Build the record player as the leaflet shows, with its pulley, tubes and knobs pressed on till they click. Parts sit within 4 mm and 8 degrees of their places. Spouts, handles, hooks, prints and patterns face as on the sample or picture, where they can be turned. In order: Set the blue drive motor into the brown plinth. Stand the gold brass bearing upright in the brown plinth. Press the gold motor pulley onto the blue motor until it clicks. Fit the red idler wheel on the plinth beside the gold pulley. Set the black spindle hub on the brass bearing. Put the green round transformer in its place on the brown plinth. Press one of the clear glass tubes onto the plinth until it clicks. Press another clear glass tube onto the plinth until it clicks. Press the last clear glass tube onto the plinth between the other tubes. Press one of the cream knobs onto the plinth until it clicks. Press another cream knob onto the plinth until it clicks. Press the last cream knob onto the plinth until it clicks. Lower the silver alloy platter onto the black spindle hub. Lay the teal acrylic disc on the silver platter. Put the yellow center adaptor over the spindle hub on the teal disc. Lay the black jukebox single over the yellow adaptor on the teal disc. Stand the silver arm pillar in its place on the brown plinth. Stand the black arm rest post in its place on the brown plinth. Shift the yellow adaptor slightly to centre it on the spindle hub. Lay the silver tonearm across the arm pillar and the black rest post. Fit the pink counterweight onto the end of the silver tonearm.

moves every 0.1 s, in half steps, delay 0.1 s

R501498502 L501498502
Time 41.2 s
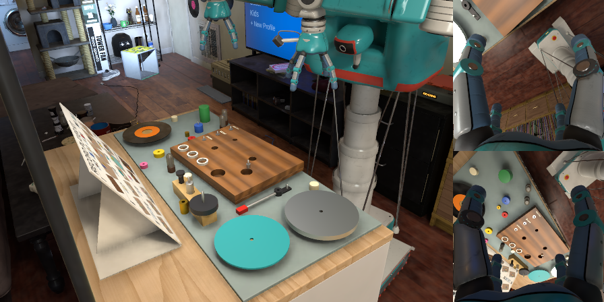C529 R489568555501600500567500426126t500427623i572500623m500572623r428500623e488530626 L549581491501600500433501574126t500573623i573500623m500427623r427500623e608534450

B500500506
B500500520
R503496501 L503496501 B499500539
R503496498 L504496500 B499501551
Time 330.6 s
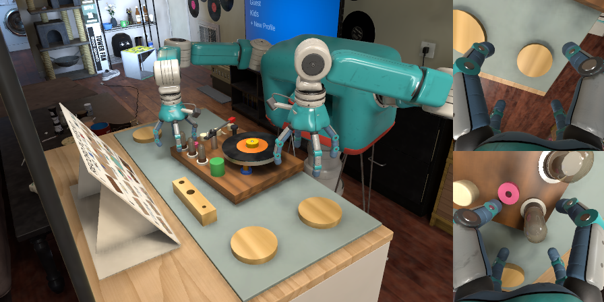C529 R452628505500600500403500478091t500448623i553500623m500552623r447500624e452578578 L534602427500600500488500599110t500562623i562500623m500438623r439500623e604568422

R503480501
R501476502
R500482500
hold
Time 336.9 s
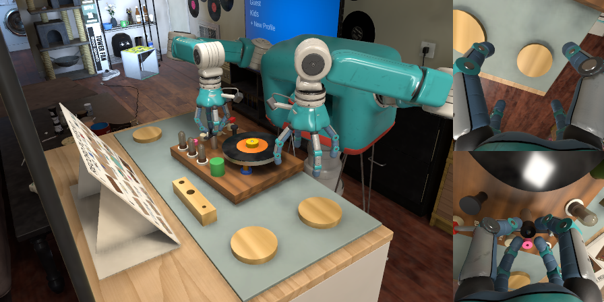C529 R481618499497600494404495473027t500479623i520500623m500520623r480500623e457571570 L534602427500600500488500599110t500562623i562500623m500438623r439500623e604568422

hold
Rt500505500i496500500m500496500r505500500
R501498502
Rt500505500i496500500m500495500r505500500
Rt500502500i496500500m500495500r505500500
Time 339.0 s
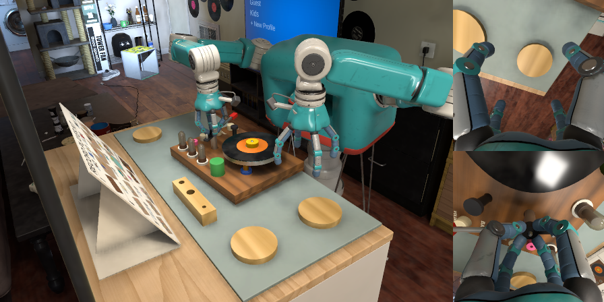C529 R481618499503600505403505478016t500487623i517500623m500515623r487500622e458572566 L534602427500600500488500599110t500562623i562500623m500438623r439500623e604568422

Ri478501487m502479487r516501491
Ri477501487m502478487r516501491
R501498502500506500500t501512493i477501486m502478486r516501490
R501498502498512501500i477501486m502478486r516501491
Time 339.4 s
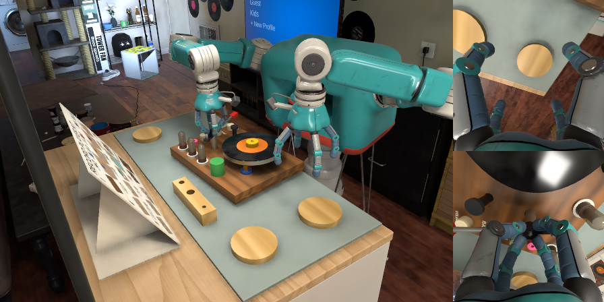C529 R481618499504600506402505478015t500487622i517500623m500515623r487500622e458572566 L534602427500600500488500599110t500562623i562500623m500438623r439500623e604568422

R501498502497520502500i476501486m503477486r517502491
R502498503496526505500i476502486m503477486r517502491
R504498502496528505500t501511494i476502486m503477486r517502491
R504498502497530502500t501511494i476502485m503477485r517502490
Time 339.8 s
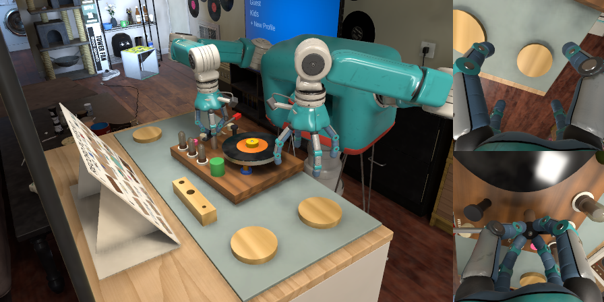C529 R481618499502600503400502494015t500487622i517500623m500515623r487500622e458571567 L534602427500600500488500599110t500562623i562500623m500438623r439500623e604568422

R502498503497526502500t501511494i476502485m503477485r517502490
R502498503498520504500t501511494i476502485m503477485r517502490
R501498502498514504500t501511494i476502485m503477485r516502490
R501496502498506504500t501511494i476502485m503477485r516502490
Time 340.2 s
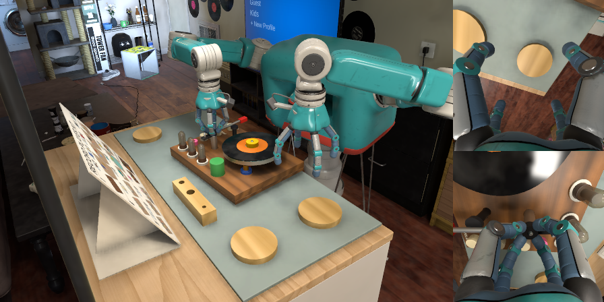C529 R481618499500600500401500511015t500487622i517500623m500515623r487500622e458570568 L534602427500600500488500599110t500562623i562500623m500438623r439500623e604568422

Rt501511494i476502485m504477485r516502491
Rt501511494i476502485m504477485r516502491
Rt501511494i476502485m504476485r516502491
Rt501511494i476502485m504476485r515502491
R503498501t501511494i476502485m504476484r515503491
Rt501511494i476502485m504476484r515503491
Rt501511495i476502485m504477485r515503492
Rt501510495i476503485m504477485r515503492
